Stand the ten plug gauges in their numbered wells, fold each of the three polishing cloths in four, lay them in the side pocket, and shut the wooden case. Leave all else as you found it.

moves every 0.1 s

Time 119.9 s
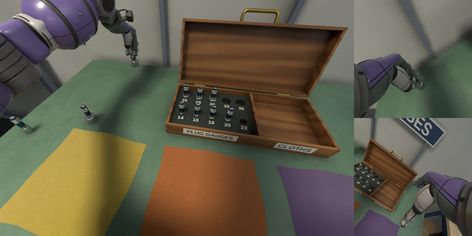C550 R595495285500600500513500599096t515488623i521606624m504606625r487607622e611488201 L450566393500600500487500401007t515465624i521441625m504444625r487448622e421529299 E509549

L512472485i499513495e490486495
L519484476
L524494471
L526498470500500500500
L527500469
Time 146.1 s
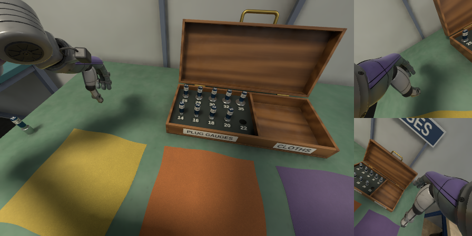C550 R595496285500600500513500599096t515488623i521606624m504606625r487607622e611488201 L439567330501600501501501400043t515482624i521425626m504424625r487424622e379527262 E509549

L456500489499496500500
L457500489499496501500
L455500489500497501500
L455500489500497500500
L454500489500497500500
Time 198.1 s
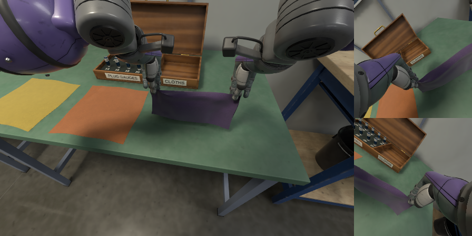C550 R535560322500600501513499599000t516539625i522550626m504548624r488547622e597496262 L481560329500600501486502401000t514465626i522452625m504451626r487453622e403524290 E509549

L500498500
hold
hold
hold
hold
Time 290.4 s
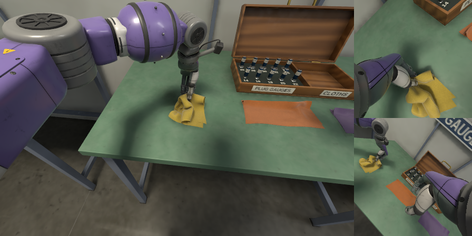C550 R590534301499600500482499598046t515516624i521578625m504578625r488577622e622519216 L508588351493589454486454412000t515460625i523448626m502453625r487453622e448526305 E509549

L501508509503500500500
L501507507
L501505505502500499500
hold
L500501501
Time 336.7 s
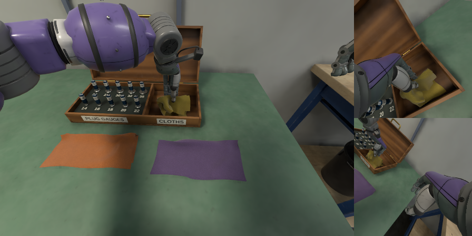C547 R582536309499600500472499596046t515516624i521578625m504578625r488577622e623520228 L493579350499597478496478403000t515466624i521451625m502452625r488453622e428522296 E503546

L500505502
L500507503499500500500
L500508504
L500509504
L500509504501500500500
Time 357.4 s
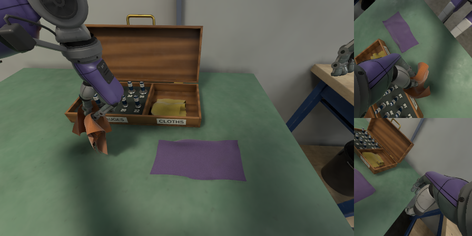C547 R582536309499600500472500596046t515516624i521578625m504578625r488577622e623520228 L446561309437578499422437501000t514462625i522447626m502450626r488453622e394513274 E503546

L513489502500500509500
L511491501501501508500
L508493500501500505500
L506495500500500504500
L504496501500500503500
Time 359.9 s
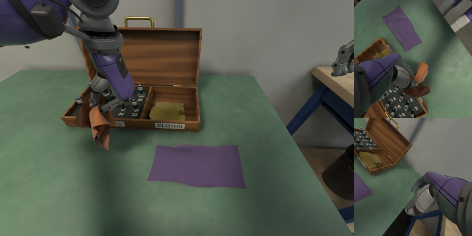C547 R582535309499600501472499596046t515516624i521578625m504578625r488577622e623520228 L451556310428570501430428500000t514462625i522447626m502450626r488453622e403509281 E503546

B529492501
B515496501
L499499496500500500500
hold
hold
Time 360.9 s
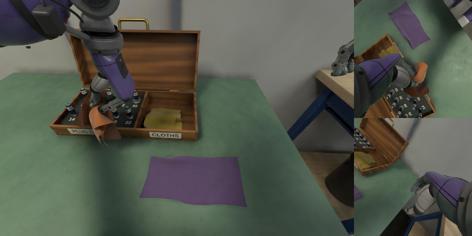C547 R582536309499600500472499596046t515516624i521578625m504578625r488577622e623520228 L451556310428570500430428501000t514462625i522447626m502450626r488453622e403509280 E503546

hold
hold
hold
hold
hold
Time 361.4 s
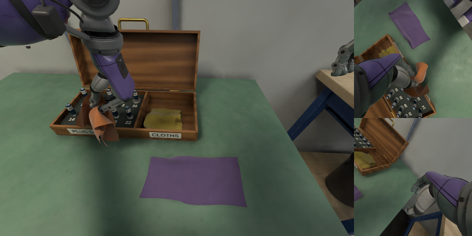C547 R582536309499600500472499596046t515516624i521578625m504578625r488577622e623520228 L451556310428570500430428501000t514462625i522447626m502450626r488453622e403509280 E503546

L502499501
L503499501500500499500
L505498502500500497500
L507497503500501496500
L510496504500501496500
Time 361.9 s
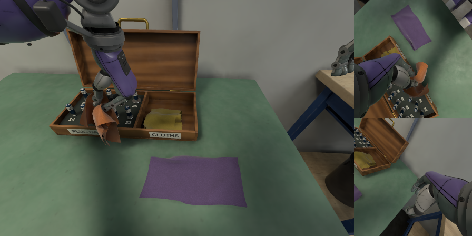C547 R582536309499600500472499596046t515516624i521578625m504578625r488577622e623520228 L453555311431572500428431501000t514462625i522447626m502450626r488453622e404509281 E503546

L512495505500501495500
L514494506500501494500
L515494507500501493500
L515495508500501493500
L515495508500501493500
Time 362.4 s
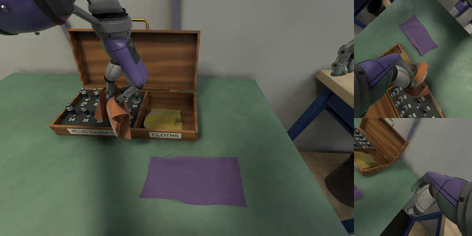C547 R582536309499600500472499596046t515516624i521578625m504578625r488577622e623520228 L460552314439579502421439502000t514462625i522447626m502450626r488453622e407509283 E503546

L514495510500501493500
L513495511500501493500
L512497513500501493500
L511498514500500494500
L510499516500500495500e509499505
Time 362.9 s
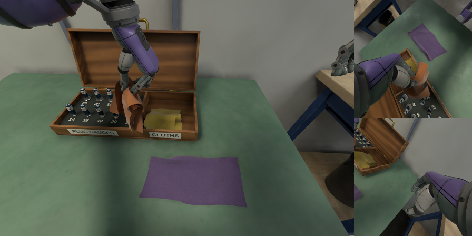C547 R582536309499600500472499596046t515516624i521578625m504578625r488577622e623520228 L468551321450586502414450504000t514462625i522447626m502450626r488453622e410510286 E503546

L509500517500500495500
L508501518500500495500
L506502518500500495500
L505501517500500495500
L505502517500500496500
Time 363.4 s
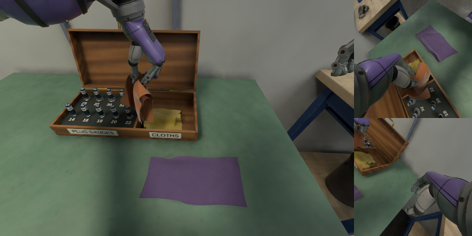C547 R582536309499600500472499596046t515516624i521578625m504578625r488577622e623520228 L472551330458591502409458504000t514462625i522447626m502450626r488453622e415511288 E503546

L505502517500500496500
L505502516500500496500
L504501513500500496500
L503501511501500497500
L503501509501500498500
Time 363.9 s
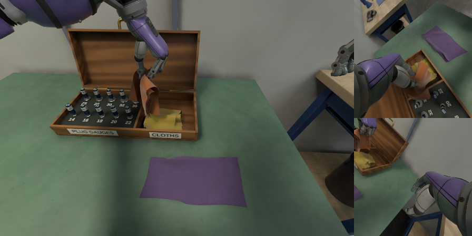C547 R582536309499600500472499596046t515516624i521578625m504578625r488577622e623520228 L474552338464593501407464504000t514462625i522447626m502450626r488453622e419513291 E503546

L502501506500500498500
L501500504
hold
hold
hold
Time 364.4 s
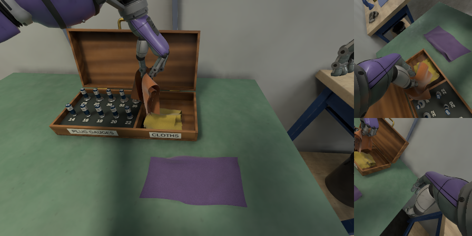C547 R582536309499600500472499596046t515516624i521578625m504578625r488577622e623520228 L475552340466594501406466504000t514462625i522447626m502450626r488453622e420514292 E503546

hold
hold
hold
hold
hold
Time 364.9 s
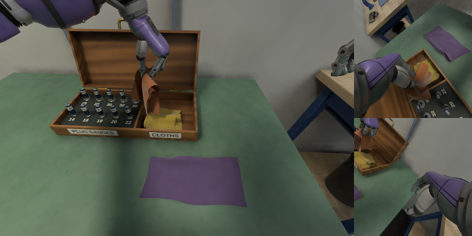C547 R582536309499600500472499596046t515516624i521578625m504578625r488577622e623520228 L475552340466594502406466504000t514462625i522447626m502450626r488453622e420514291 E503546

hold
L499501500
L498502499500500501500
L496504499
L495505499500500502500
L493507499500501502500
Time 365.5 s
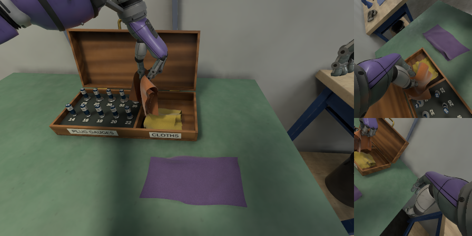C547 R582536309499600500472499596046t515516624i521578625m504578625r488577622e623520228 L473554339464593502407464504000t514462625i522447626m502450626r488453622e419514291 E503546

L493508499500501502500e496498498
L493510499500500503500e495499497
L494511500500500504500
L497513501500500504500
L501513503500500504500
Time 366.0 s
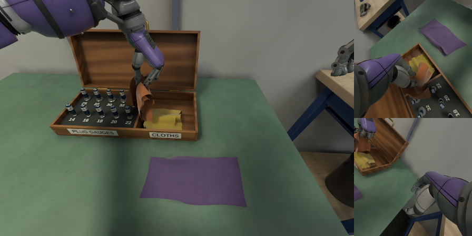C547 R582536309499600500472499596046t515516624i521578625m504578625r488577622e623520228 L470559339459591502409459504000t514462625i522447626m502450626r488453622e418515291 E503546

L505511504501500504500
L508510504501500505500
L509509504500500504500
L511508503500500503500
L511506503501500502500
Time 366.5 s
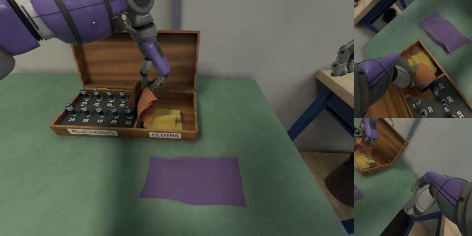C547 R582536309499600500472500596046t515516624i521578625m504578625r488577622e623520228 L474565341452588502412452504000t514462625i522447626m502450626r488453622e424517294 E503546

L512505503501500503500
L512505503500500503500
L513505503500500502500
L513505504500500502500
L513505504501500503500
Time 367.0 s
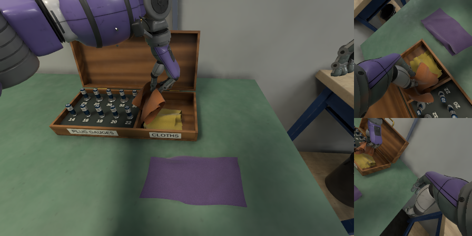C547 R582536309499600500472500596046t515516624i521578625m504578625r488577622e623520228 L479567343449586502414449504000t514462625i522447626m502450626r488453622e432517296 E503546

L512505503501500503500
L512505503500500502500
L512505503500500502500
L512506503500500503500
L512506503
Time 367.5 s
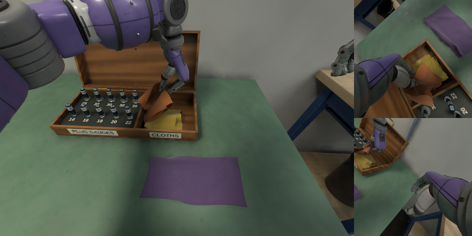C547 R582536309499600500472500596046t515516624i521578625m504578625r488577622e623520228 L486570345444583502417444503000t514462625i522447626m502450626r488453622e441519298 E503546

L511507503
L511507503e511500500
L511507502
L511507502
L510508502
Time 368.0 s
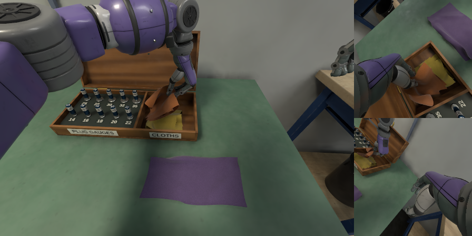C547 R582536309499600500472499596046t515516624i521578625m504578625r488577622e623520228 L492574347444583502418444503000t514462625i522447626m502450626r488453622e448520298 E503546

L511508503
L510508503
L510508502
L510507502
L510506502
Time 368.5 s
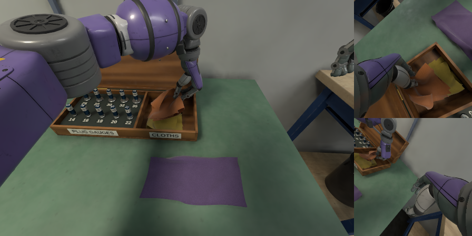C547 R582536309499600500472500596046t515516624i521578625m504578625r488577622e623520228 L497578348444583502417444504000t514462625i522447626m502450626r488453622e454523299 E503546

L508506502
L506505502
L504503501
hold
L501501500
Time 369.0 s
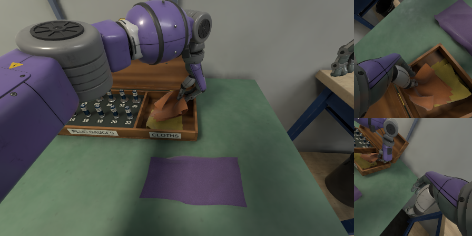C547 R582536309499600500472499596046t515516624i521578625m504578625r488577622e623520228 L501580349444583502417444504000t514462625i522447626m502450626r488453622e458524298 E503546

hold
hold
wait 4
L500502500500500498500
L500503500500500496500
L500505500500500495500
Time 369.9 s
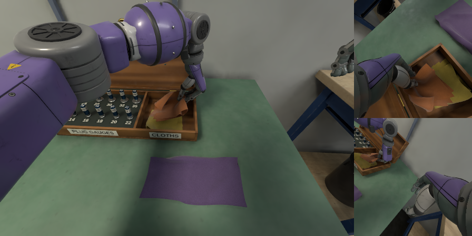C547 R582536309499600500472499596046t515516624i521578625m504578625r488577622e623520228 L501581349446584503416446503000t514462625i522447626m502450626r488453622e456525299 E503546

L500505500499500494500
L500506500499500493500
L500505500500500493500
L499505499500500494500
L500505499499500495500
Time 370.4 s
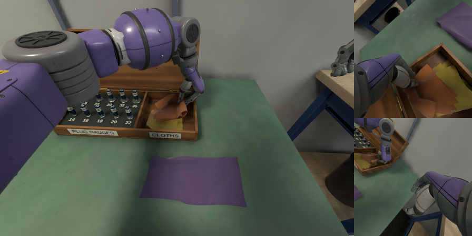C547 R582536309499600500472499596046t515516624i521578625m504578625r488577622e623520228 L501584348456590502410456504000t514462625i522447626m502450626r488453622e450528299 E503546

L500505500499500495500
L500503500500500496500
hold
L500501500
hold
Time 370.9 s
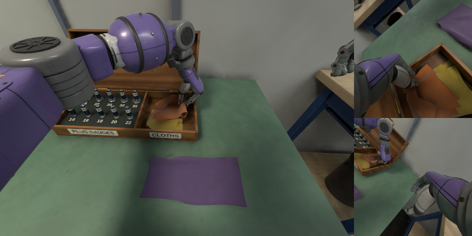C547 R582536309499600500472499596046t515516624i521578625m504578625r488577622e623520228 L501585348461592502408461504000t514462625i522447626m502450626r488453622e448529299 E503546

hold
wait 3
Lt504466484i497520491m503509495r500499500
Lt503481492i499508496m502501497r499492501
Lt501501498i499492500m501488500r500487501
Lt501514500i499486501m501487500r500485500
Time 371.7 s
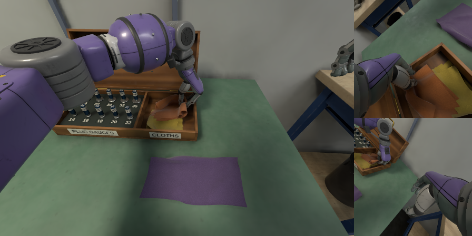C547 R582536309499600500472499596046t515516624i521578625m504578625r488577622e623520228 L501586348461592502408461504001t515459623i522444626m503444625r487443622e448529299 E503546

Lt500517500i498484500m501487499
Lt500513501i499491499m501489500r500492499
Lt500504500m501486501r500494500
Li500501499m501486502r500496500
L501500500500500500500m500485502
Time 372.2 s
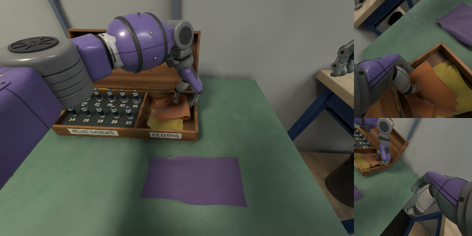C547 R582536309499600500472499596046t515516624i521578625m504578625r488577622e623520228 L501585349461592502408461503024t515474624i521432625m505438623r487432622e447529299 E503546

Lm500485503
Lm500486503
Lm500487503
Lm499487503
hold
L504501499499501499500m499487502
L504499499499501496500m499487502
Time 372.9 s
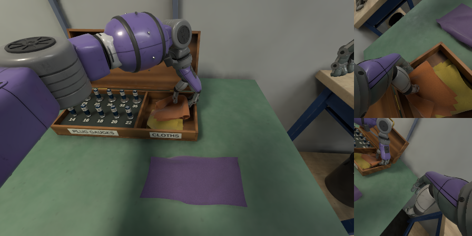C547 R582536309499600500472499596046t515516624i521578625m504578625r488577622e623520228 L500585349463593502407463503027t515474624i521433625m504432625r487432622e446529299 E503546

L503497499499501493500
L502494499499501488500m499489502
L502491499498501485500
L501489499499501486500m500495501
L500489500499500487500m500505499
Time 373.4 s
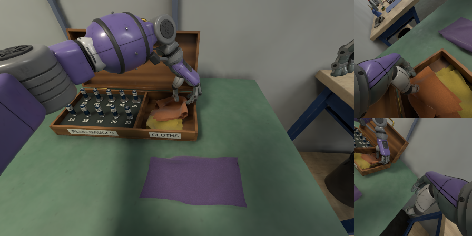C547 R582536309499600500472499596046t515516624i521578625m504578625r488577622e623520228 L501580349484599501401484505032t515474624i521433625m503422627r487432622e438532298 E503546

L499490499499500488500m501510498
L498489499499500488500m500509498
L498489499499500489500
L498490498499500490500m500502500
L498492498500500491500
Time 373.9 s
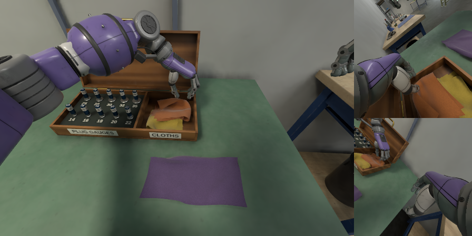C547 R582536309499600500472499596046t515516624i521578625m504578625r488577622e623520228 L501575348505600500400505505027t515474624i521433625m504432625r487432622e430535296 E503546

L498495499500500494500
L499497500499500497500
L500499500499500499500
hold
hold
L498501498500500498500t500502500i500498500m500498500r500498500e494500498
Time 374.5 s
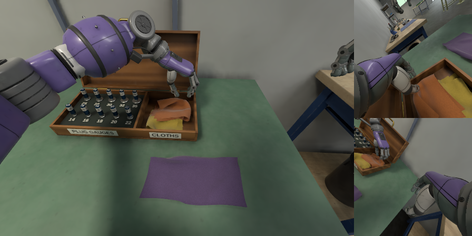C547 R582536309499600500472499596046t515516624i521578625m504578625r488577622e623520228 L501574348509600499401509505027t515474624i521433625m504432625r487432622e428537296 E503546

L497502497500499495500t500508500i500492500m500493500r500492500e488503496
L494503495500497492500t500513500i500487500m500487500r500489500
L493504494500497490500t500516500i500483500m500484500r500484500
L491504493500497488500t500515500i500485500m500485500r500486500
L491504492500496487500i500491500m500491500r500490500
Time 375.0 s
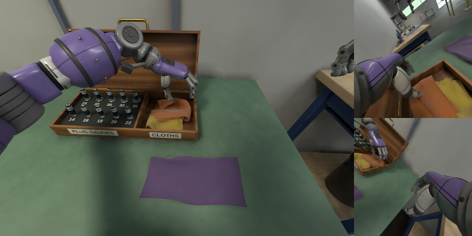C547 R582536309499600500472499596046t515516624i521578625m504578625r488577622e623520228 L499575345524597500403524501062t515491625i521414625m504415625r487415622e418542291 E503546

L491505492500496487500
L492507493500496487500
L493509495500497490500
L495509496500498493500
L497510498
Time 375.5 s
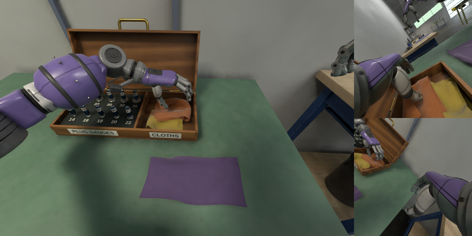C547 R582536309499600500472499596046t515516624i521578625m504578625r488577622e623520228 L496578342542590503410543495070t515496624i521411625m504411625r487410622e409551284 E503546

L499511500
L499511501
L499510501
L499509501
L500506501
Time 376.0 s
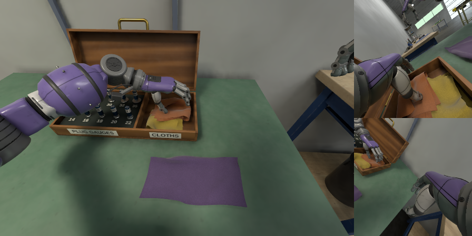C547 R582536309499600500472499596046t515516624i521578625m504578625r488577622e623520228 L495584342543590503410543495070t515496624i521411625m504411625r487410622e409554283 E503546

L500504501
hold
hold
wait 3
L500500501
L500501503
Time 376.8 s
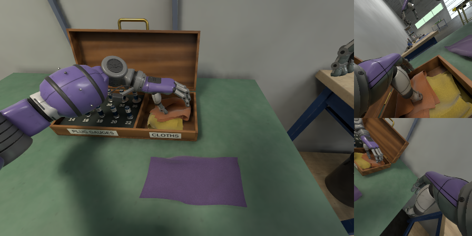C547 R582536309499600500472499596046t515516624i521578625m504578625r488577622e623520228 L495585342543590503410543495070t515496625i521411625m504411625r487410622e410555283 E503546

L500501505500500499500
L499500505
L499500506
L499500506
L499501506e504496504
